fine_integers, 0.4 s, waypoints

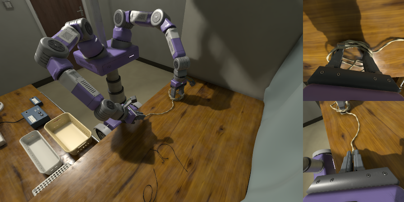R 525 -241 35, 20 73 -66, 97 -26 0, 10. L 578 54 13, 0 0 -100, -27 -96 0, 59. Camera 867 -599 579, -45 59 -66, 80 61 0
52530,-24067,3537,-19678,-15053,-8917,1044,57756,5399,1265,-31108,4202,-5,5891

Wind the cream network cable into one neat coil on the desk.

51508,-27597,3646,-19934,-15193,-8603,47,57717,5368,1181,-31117,4207,33,6148
